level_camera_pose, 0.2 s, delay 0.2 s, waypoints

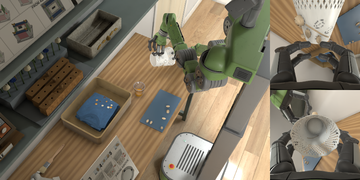R 273 1445 1433, -89 -14 -43, -39 71 58, 112, tips 18 -64 147, 18 64 147, -18 64 147, -18 -62 147. L 163 1370 1389, -30 94 -14, 41 -1 -91, 21, tips 19 19 131, 18 -18 130, -18 -18 131, -18 18 131. Base. Camera 1606, 2 78 62, 100 -3 0
R568861608411486457461571558112t500500500i500500500m500500500r500500500 L541842597470594486541499409021t500500500i500500500m500500500r500500500 B500500500

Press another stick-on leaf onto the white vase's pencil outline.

R568861608411486457460570559097t499527503i502460501m502457501r502537501 L540844598470594486541500409021i500499500r500500499
